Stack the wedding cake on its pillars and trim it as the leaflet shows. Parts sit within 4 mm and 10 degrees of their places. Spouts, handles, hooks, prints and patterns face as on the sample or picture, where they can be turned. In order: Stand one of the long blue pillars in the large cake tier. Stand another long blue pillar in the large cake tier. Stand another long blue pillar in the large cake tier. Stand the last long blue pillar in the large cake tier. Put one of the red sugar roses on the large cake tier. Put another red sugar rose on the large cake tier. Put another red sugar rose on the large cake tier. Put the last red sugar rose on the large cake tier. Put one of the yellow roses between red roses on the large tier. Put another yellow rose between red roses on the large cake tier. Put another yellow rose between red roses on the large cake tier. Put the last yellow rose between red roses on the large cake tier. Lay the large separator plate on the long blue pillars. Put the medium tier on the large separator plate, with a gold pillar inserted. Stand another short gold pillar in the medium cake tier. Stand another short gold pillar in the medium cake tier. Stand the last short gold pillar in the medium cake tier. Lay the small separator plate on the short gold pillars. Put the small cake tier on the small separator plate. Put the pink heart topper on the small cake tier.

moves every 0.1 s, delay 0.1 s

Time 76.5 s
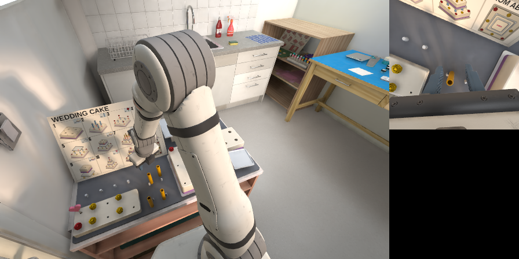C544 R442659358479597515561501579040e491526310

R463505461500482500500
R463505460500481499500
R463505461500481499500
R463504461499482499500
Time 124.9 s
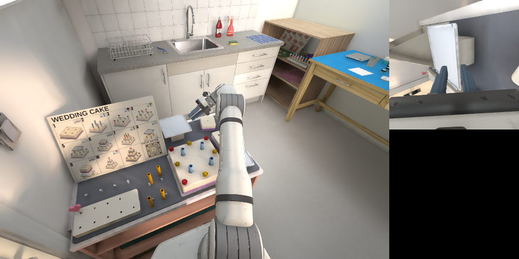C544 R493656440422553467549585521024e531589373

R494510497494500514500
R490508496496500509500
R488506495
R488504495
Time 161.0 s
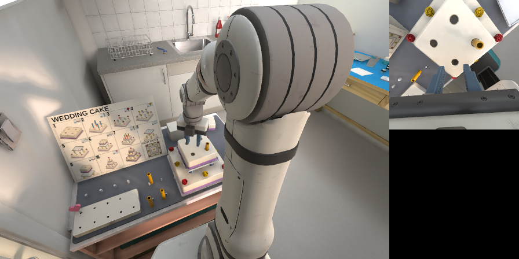C544 R495629365500600501596500473033e518516293

R455519488500488501500
R454519487500488501500
R454519487500489501500
R455520488500489501500
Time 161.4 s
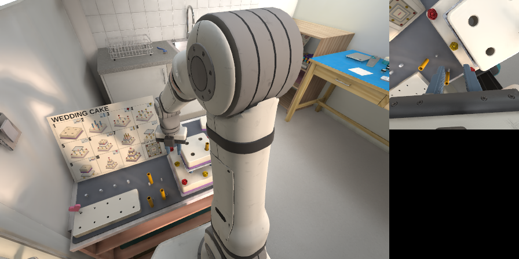C544 R476637360500600500600500492033e510518298

R456523488500488501500
R458526489500488500500
R464529491500488500500
R472531493500489501500
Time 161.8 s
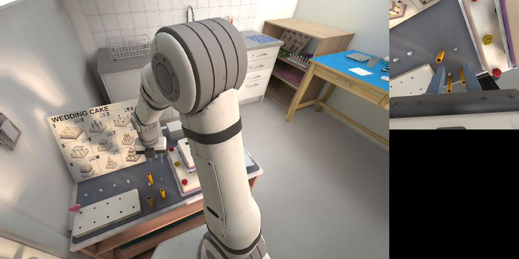C544 R457647354500600500600500509033e499522304

R484526495500492501500
R493518498500495501500
R498509499
R500503500500499500500
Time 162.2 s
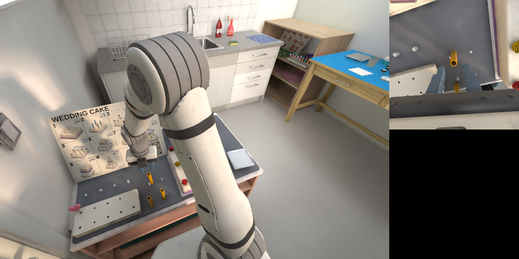C544 R449659352500600500597500522033e489527310

hold
R500500500
R500501500
R500507500
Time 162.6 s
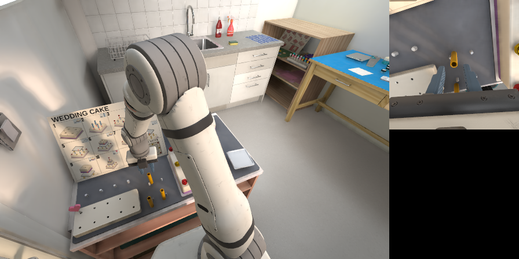C544 R449659352500600500597500523033e489527311

R500514500
R500518500
R500519500
R500517500
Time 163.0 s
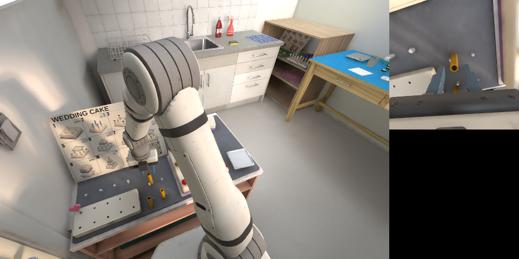C544 R449664352500600500597500523033e486529313

R500514500
R500508500
hold
hold
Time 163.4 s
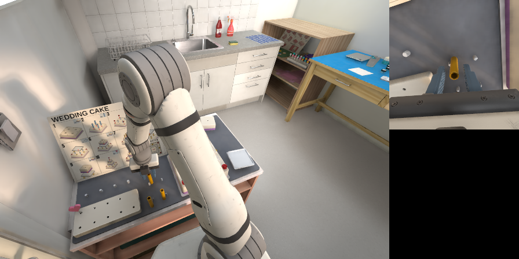C544 R449670352500600500597500523033e483532317

R500499500500500500477
hold
hold
hold
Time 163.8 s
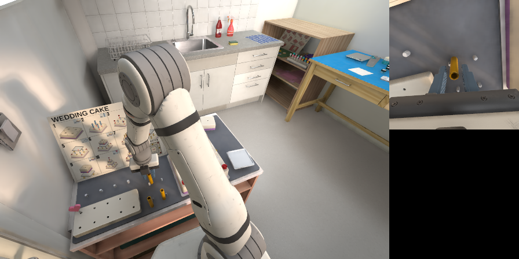C544 R449670352500600500597500523023e483532317

hold
hold
hold
R500500500500500500495
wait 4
R500491500
R500482500
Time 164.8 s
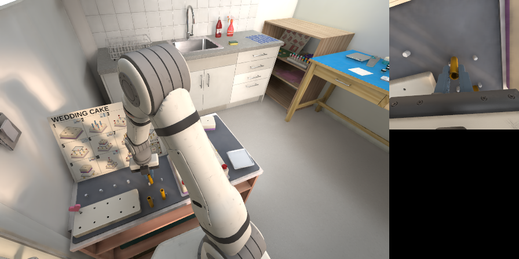C544 R449669352500600500597500523014e484532316

R501472499
R501464500
R503456502
R507452504
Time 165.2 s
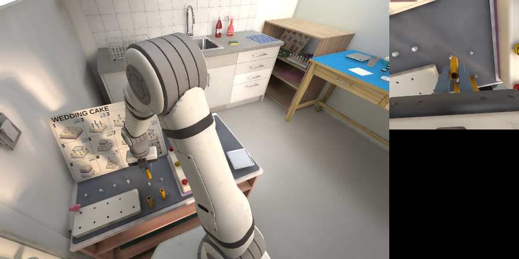C544 R449654353500600500597500523014e492525308

R514452507
R521456511
R528462516
R534469520
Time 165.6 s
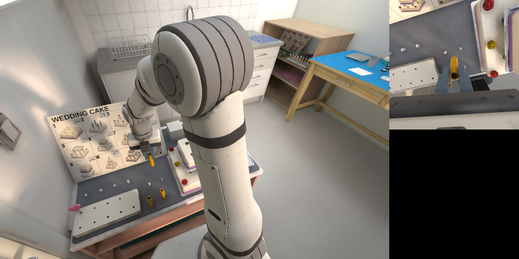C544 R456636356500600500597500523014e502520301

R539476523
R541480524
R542483525
R542484525
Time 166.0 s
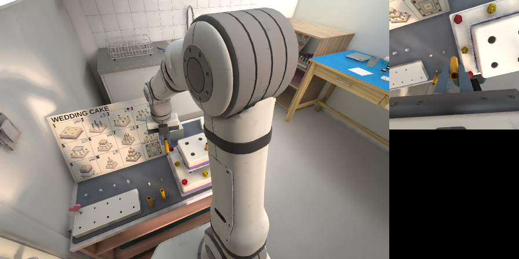C544 R473626366499600500597501523014e511518297

R543485525
R543485525
R543487525
R542492525
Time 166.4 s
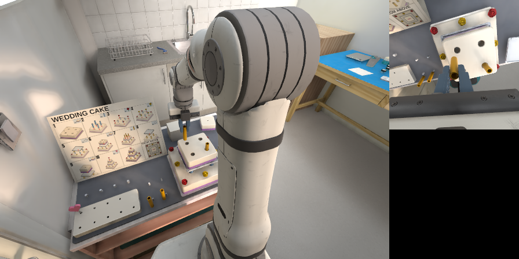C544 R494618379499600500597501523014e517518298

R537505521
R528517517
R515521510
R505519503
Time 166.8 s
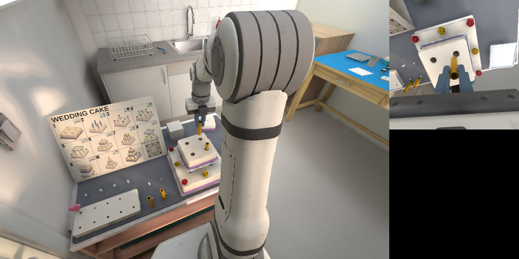C544 R506622386500600500597501523014e518519304

R500510499
R499503499
hold
hold
R500505500
